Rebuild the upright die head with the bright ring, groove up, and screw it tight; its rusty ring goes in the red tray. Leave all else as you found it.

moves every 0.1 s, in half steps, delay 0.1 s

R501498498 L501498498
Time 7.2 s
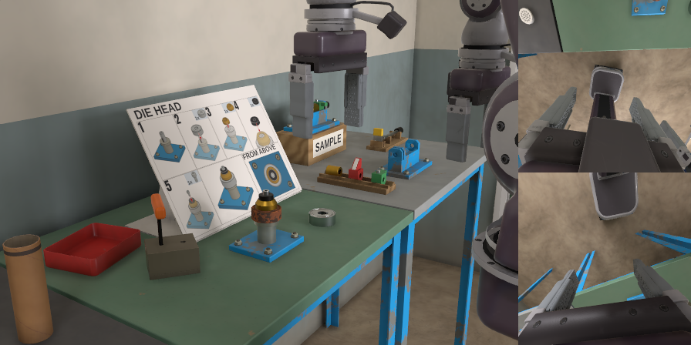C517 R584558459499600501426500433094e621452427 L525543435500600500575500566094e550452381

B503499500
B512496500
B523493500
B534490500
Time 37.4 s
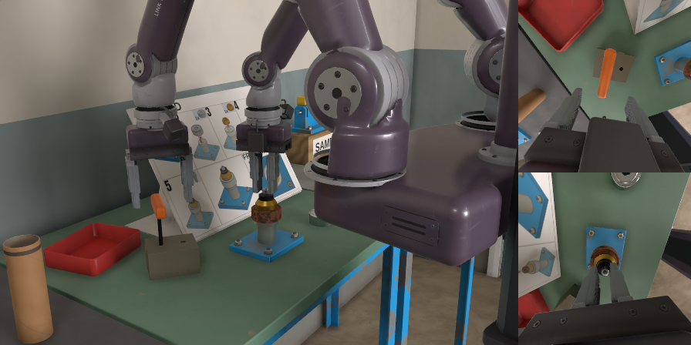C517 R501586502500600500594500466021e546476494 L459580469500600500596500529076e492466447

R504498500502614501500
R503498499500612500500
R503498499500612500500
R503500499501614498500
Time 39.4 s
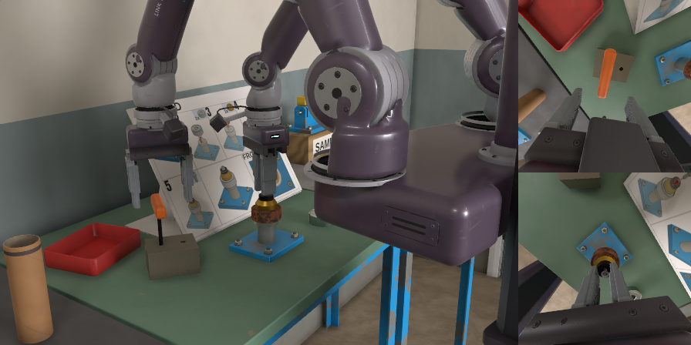C517 R501586502500600500457500590021e546476494 L459580469500600500596500529076e492466447

hold
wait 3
R502498501500484500487
R502498501500462500500
R502498501500432500500
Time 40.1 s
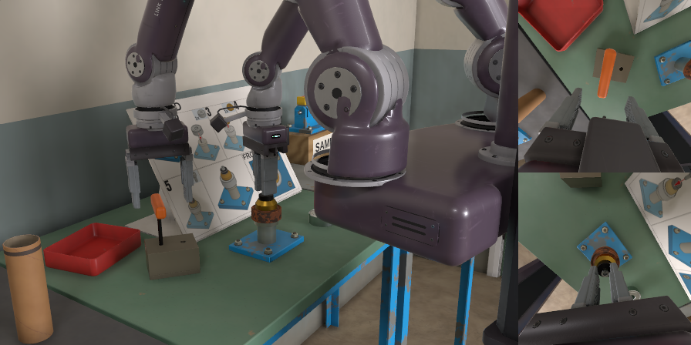C517 R501586502500600500453500588012e546476494 L459580469500600500596500529076e492466447

R502498501500406500500
R502498501499396502500
R502498501499392502500
R502498501500392500500
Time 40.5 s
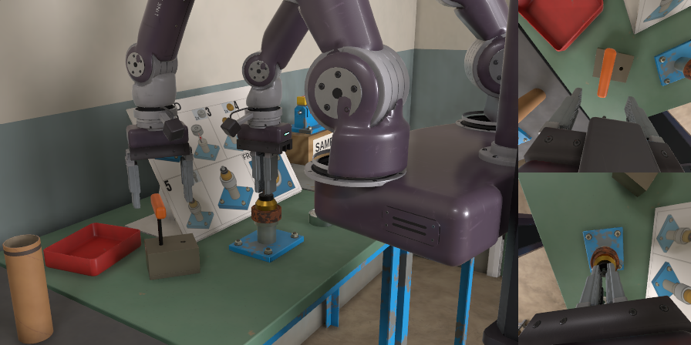C517 R502586502500600500410500543012e546476494 L459580468500600500596500529076e492466447

R502500501500394500492
R501500503498392499500
R501500503498392499500
R499500502499392502500
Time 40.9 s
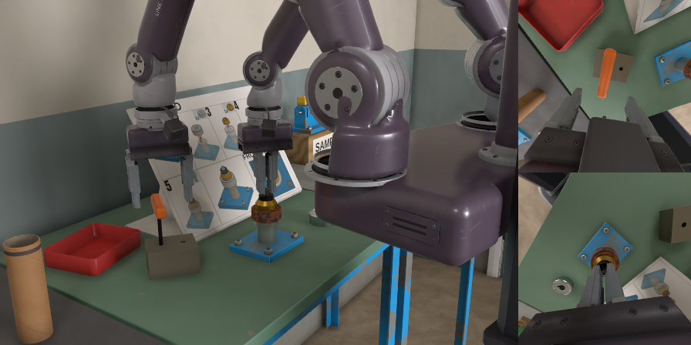C517 R502586502500600500407500462011e546476494 L459580469500600500596500529076e492466447

R499500502499394502500
R499500502499392502500
R499500502499394502500
R498500499499392502500
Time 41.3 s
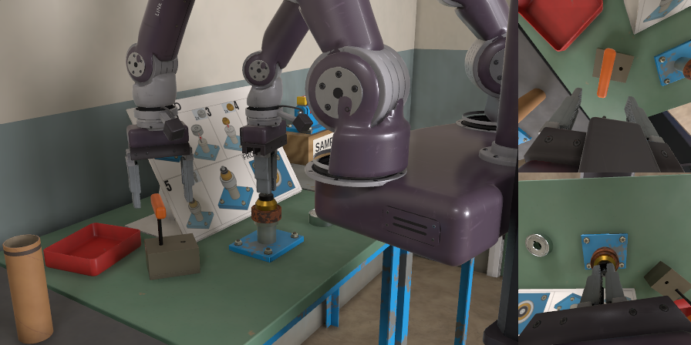C517 R502586502500600500465500407010e546476494 L459580469500600500596500529076e492466447

R498500499499392502500
R498500499499392502500
R498500499499394502500
R498500499499394502500
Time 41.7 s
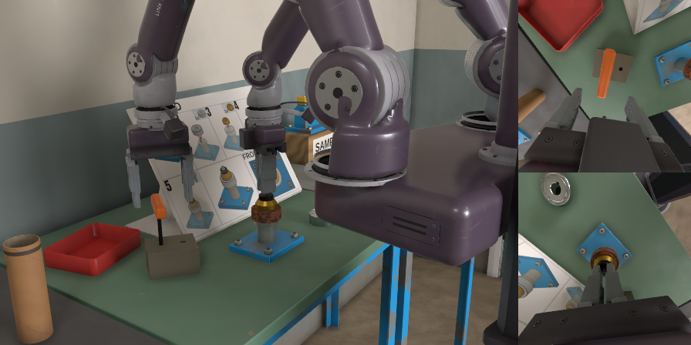C517 R502586502501600500545500411010e546476494 L459580469500600500596500529076e492466447

R499500497497394501500
R499500497497392501500
R499500497497392501500
R499500497499392502500
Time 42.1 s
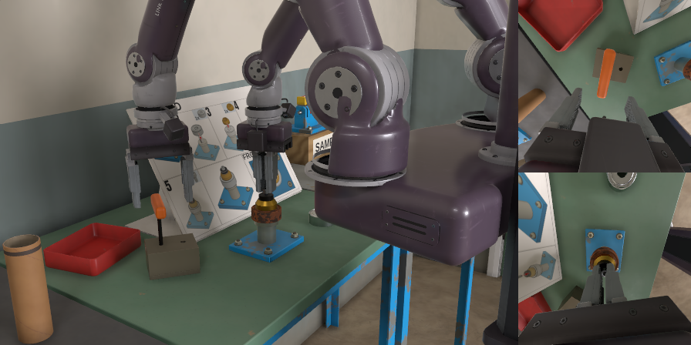C517 R502586502501600500596500472010e546476494 L459580469500600500596500529076e492466447

R501500498499392502500
R501500498497394501500
R502500496497394501500
R502498496497398501500
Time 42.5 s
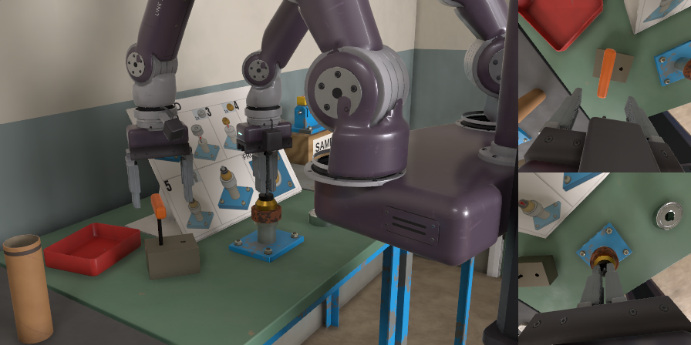C517 R502586502500600500586499551010e546476494 L459580469500600500596500529076e492466447

R502498496497412501500
R503500499499448502500
hold
R503500499500498500500
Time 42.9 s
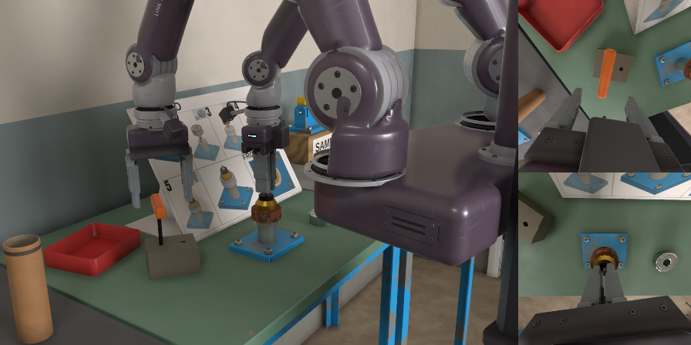C517 R501586502500600500540500591010e546476494 L459580469500600500596500529076e492466447

hold
hold
R504500497498518499510
R504500497498540499500
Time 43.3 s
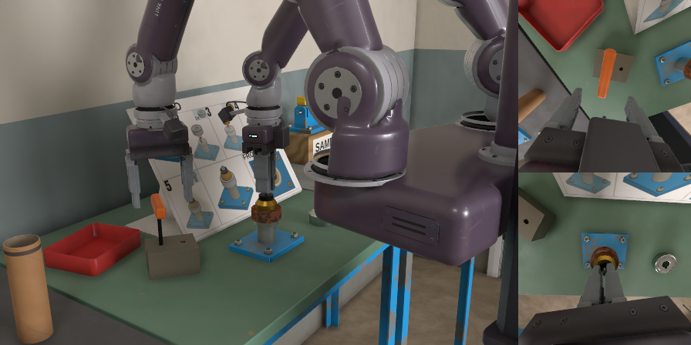C517 R501586502500600500541500591011e546476494 L459580469500600500596500529076e492466447

R504500497500570500500e493496501 Le501500498
R503498499502598501500
R503498499501612498500
R502498501501614498500
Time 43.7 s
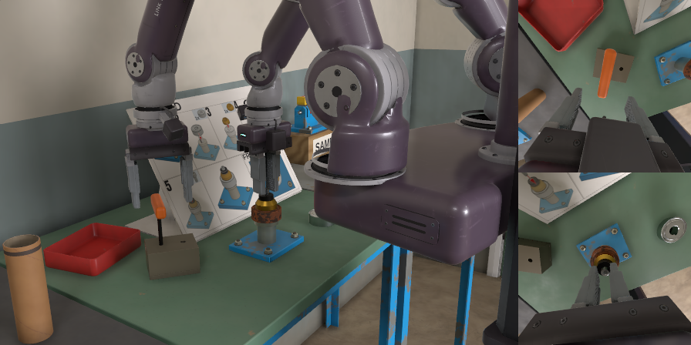C517 R502586502500600500586500552020e546476494 L459580469500600500596500529076e492466447

R502498501502612501500
R503498499502614501500
R504498500501612498500
R504500500501612498500
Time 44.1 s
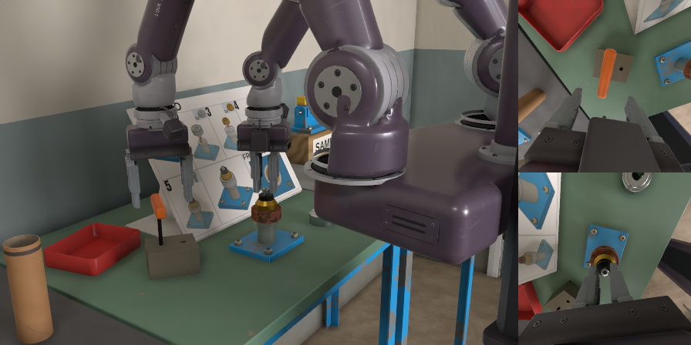C517 R502586502500600500595500468020e546476494 L459580469500600500596500529076e492466447

R502500501501614498500
R503500499500614500500
R503498499502614501500
R503498499503612499500
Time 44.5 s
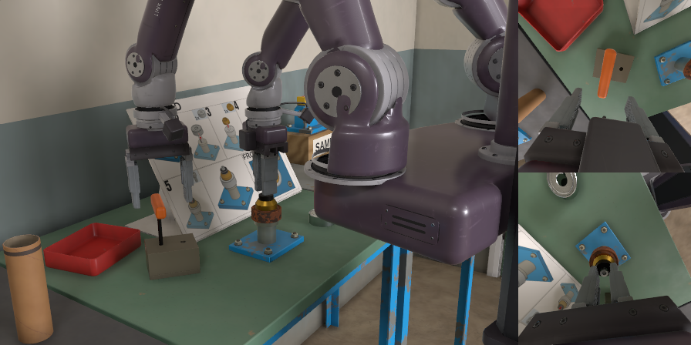C517 R502586502500600499537499407020e546476494 L459580469500600500596500529076e492466447

R503498499501614498500
R502500501500614500500
R502500501500614500500
R504498500500614500500
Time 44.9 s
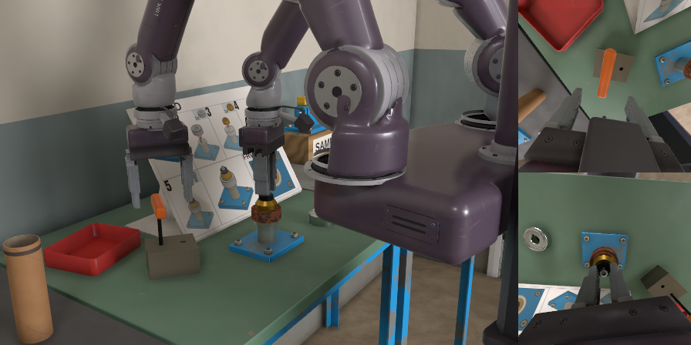C517 R502586502500600500453500412020e545476494 L459580469500600500596500529076e492466447

R504498500503614499500
R503498499503612499500
R501500498500614500500
R503500499500612500500
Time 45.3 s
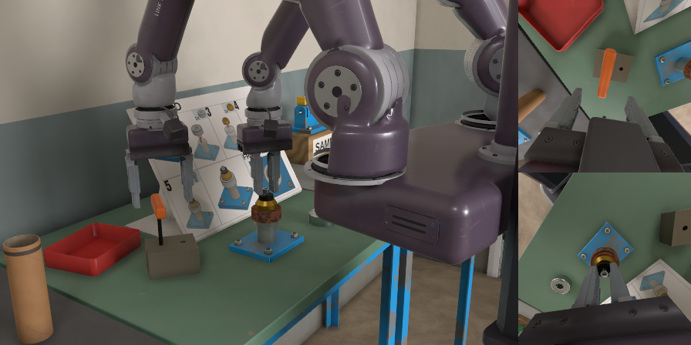C517 R502586502500600500405500469020e545476494 L459580469500600500596500529076e492466447

R504498502502614501500
R502498501502614501500
R503498499500606500500
R503500499501592498500
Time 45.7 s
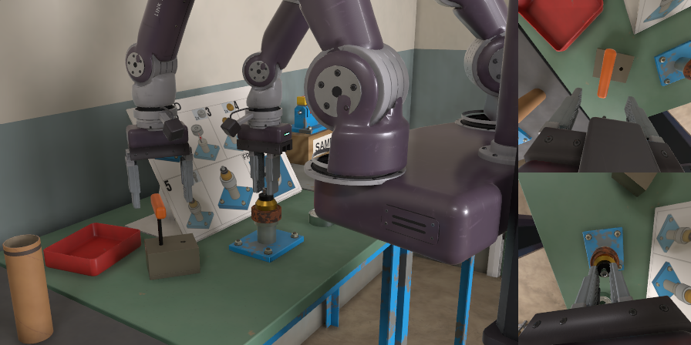C517 R502586502500600499420500560020e546476494 L459580469500600500596500529076e492466447

R503498499501556498500
R503498499
hold
hold
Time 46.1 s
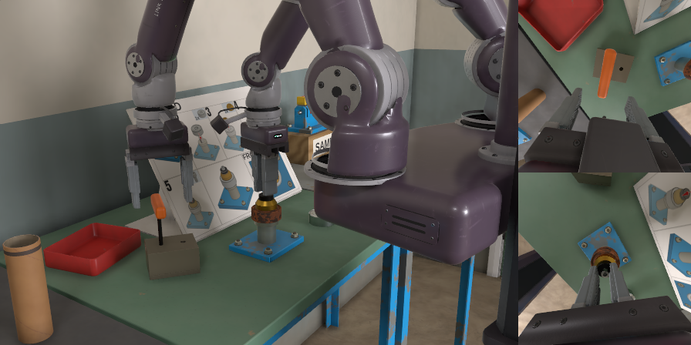C517 R502586502501600499445501584020e545476494 L459580469500600500596500529076e492466447

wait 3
R504498500
hold
R503498499
hold
R503498499501498503487
R502498501501484503500
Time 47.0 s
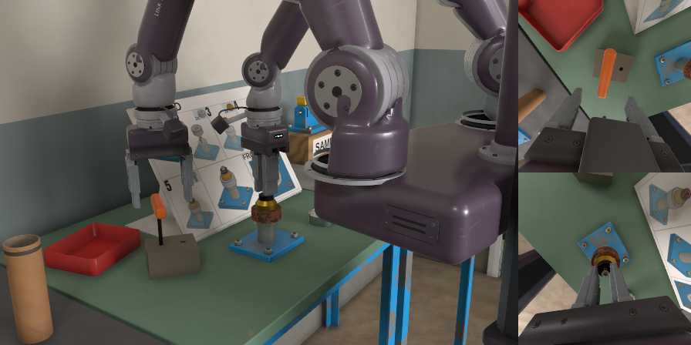C517 R502586502500600499445501583018e545476494 L459580469500600500596500529076e492466447

R503498499502464501500
R503498499500430500500
R503498499500402500500
R503498499499390502500
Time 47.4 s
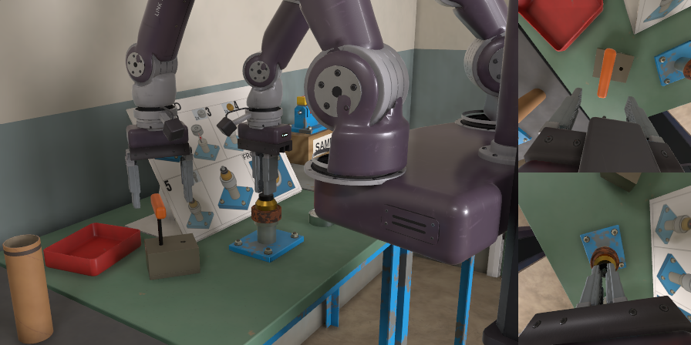C517 R502586502500600500417500555012e546476494 L459580469500600500596500529076e492466447

R502498501498388499500
R502498501500388500500
R502498501500388500500
R502498501500388500500
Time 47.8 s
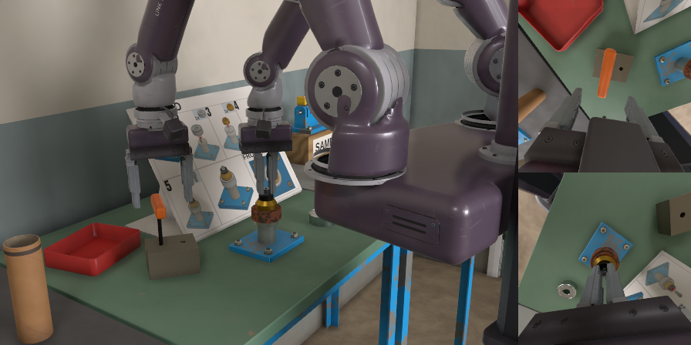C517 R502586502500600500404500473012e546476494 L459580469500600500596500529076e492466447

R500498500500388500500
R500498500500388500500
R500498500499388502500
R500498500499386502500
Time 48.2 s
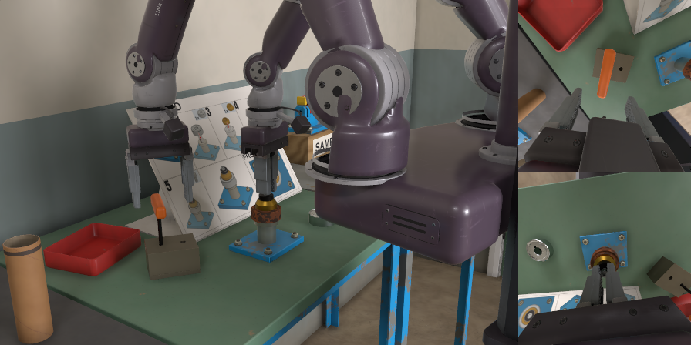C517 R502586502500600500457500410012e546476494 L459580469500600500596500529076e492466447

R500498500500386500500
R501498498500388500500
R499498497499388502500
R499498497499388502500
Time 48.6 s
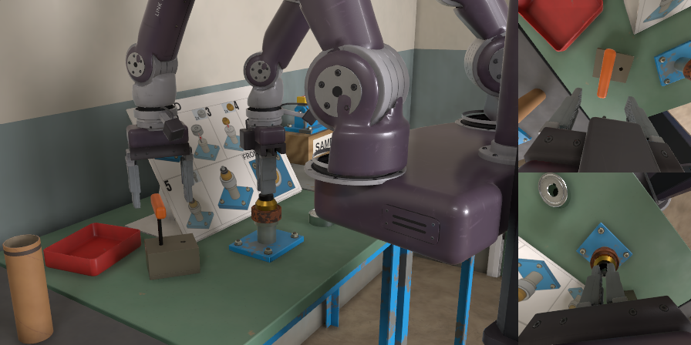C517 R502586502500600500541500409012e546476494 L459580469500600500596500529076e492466447

R499498497500386500500
R499498497500388500500
R501498498497388501500
R502498496497388501500
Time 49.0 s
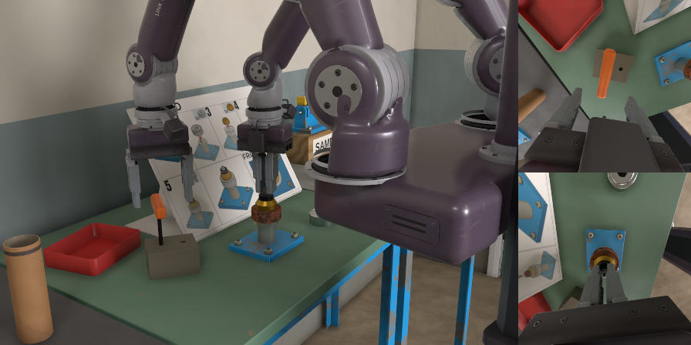C517 R502586502500600501596500471012e546476494 L459580469500600500596500529076e492466447

R502498496500386500500
R502496496500386500500
R502496496499388502500
R502494496499396502500
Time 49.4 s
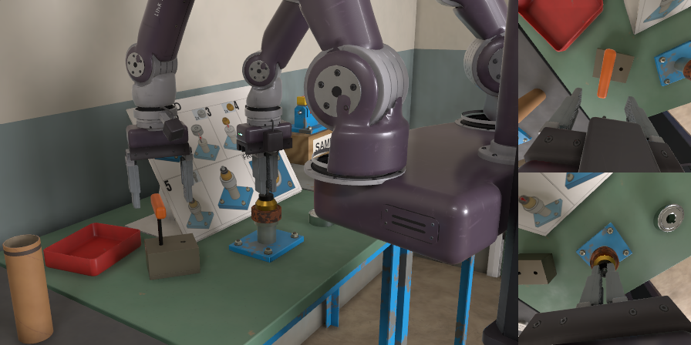C517 R502586502500600501584500555012e546476494 L459580469500600500596500529076e492466447

R504494497500408500500
R504496497498444499500
hold
R502498501
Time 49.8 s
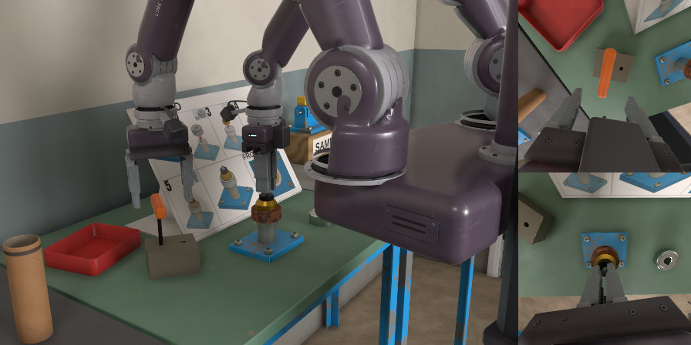C517 R502585502500600500543500590012e546476493 L459580468500600500596500529076e492466447

hold
hold
R504500502
R503504504500500500540
R502502501500500500540
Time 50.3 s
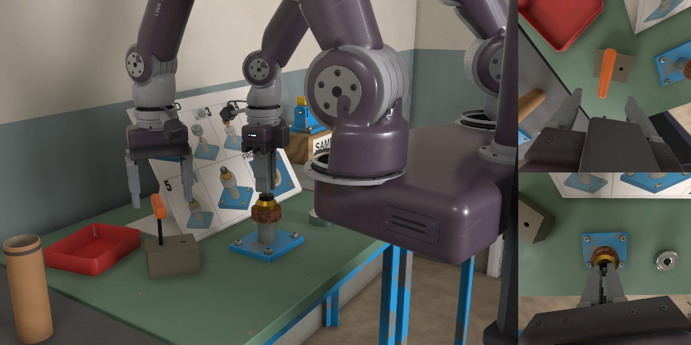C517 R502585502500600500543500590012e546476494 L459580469500600500596500529076e492466447

R503500499500500500527
hold
R503502499
R503514499
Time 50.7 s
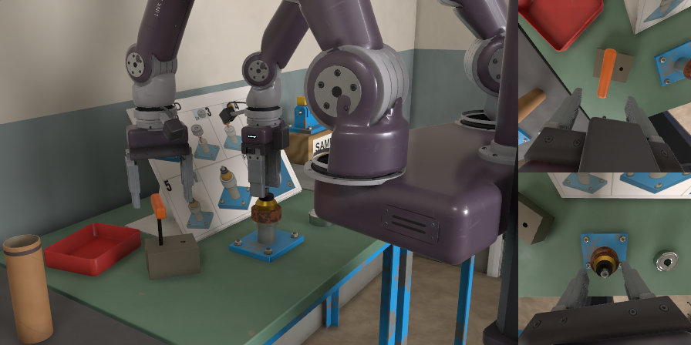C517 R501586502500600500543500590056e546476494 L459580469500600500596500529076e492466447

R504526502
R504530502
R503528499
R503516499
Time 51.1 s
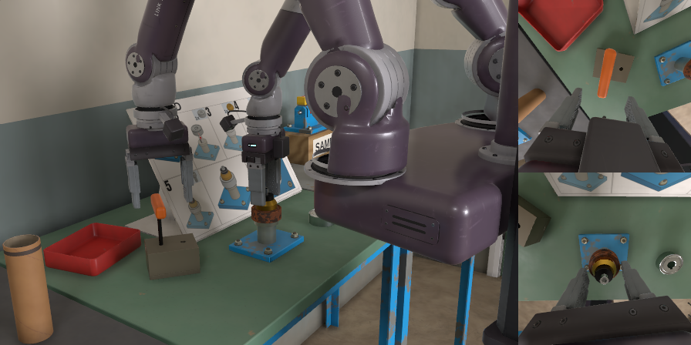C517 R502591502500600500543500590056e543479494 L459580469500600500596500529076e492466447

R503504499
hold
hold
R502498501500500500480
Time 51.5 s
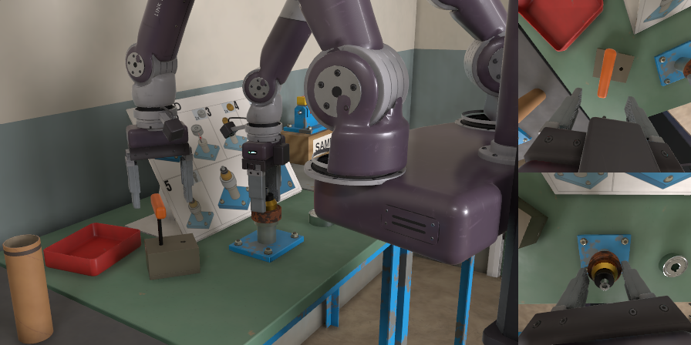C517 R502593502500600500543500590056e542481494 L459580469500600500596500529076e492466447

hold
hold
hold
R504496500
R504486500501500503493
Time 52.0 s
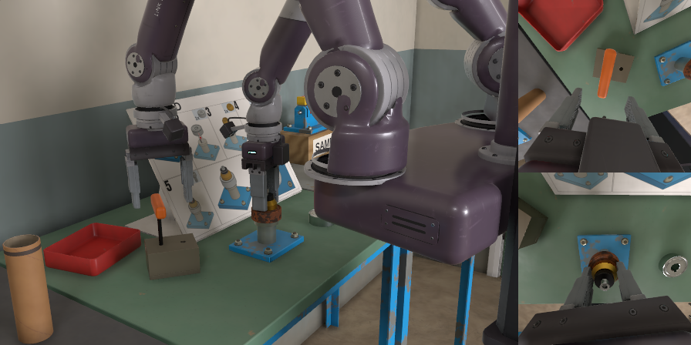C517 R501593502500600500543500590041e542481495 L459580469500600500596500529076e492466447

R503474499501500503504
R503464499500500500500
R504460502 L505496503
R502460510 L516490512
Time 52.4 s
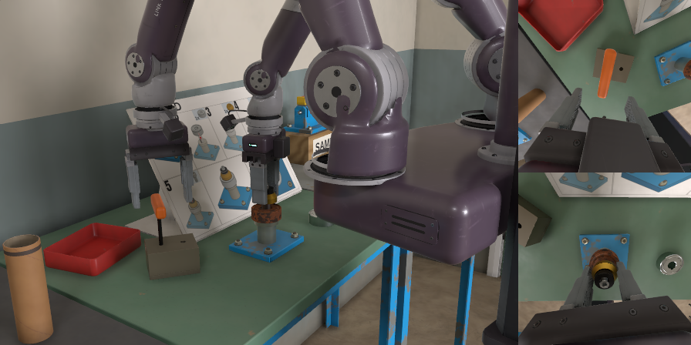C517 R502589502499600500543500590041e545478494 L459580469500600500596500529076e492466447

R502464519500502500500 L531480524500496500500
R501472534500508500500 L549472540502494501500
R503480548500512500500 L567468553502492501500
R505486563500514500500 L579474561500494500500
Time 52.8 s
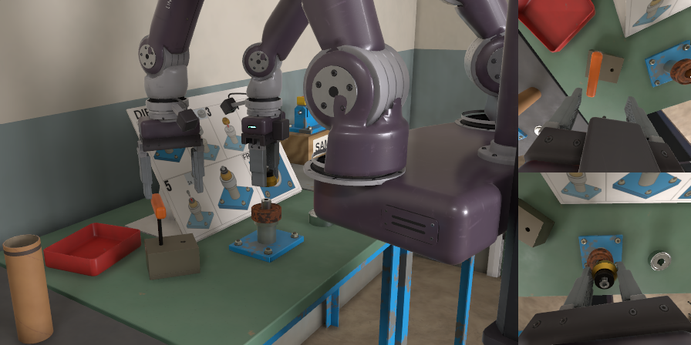C517 R501582506499600500546500589041e548474496 L465576474500600500595500531076e497463448

R502488572502516501500 L585484564
R501488576502518501500 L587498563
R501488579500518500500 L588510561501504498500
R503488580500518500500 L587520558501506498500
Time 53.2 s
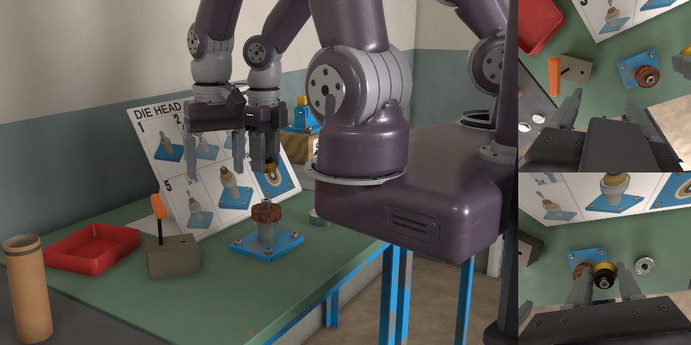C517 R502579522499600500556500583041e549475504 L482573487499600500594501534076e508461454

R501486580502518501500 L584526555501506498500
R501488579502518501500 L570538543501506498500
R501488576502518501500 L550546529
R501488576502516501500 L528544516504502497500
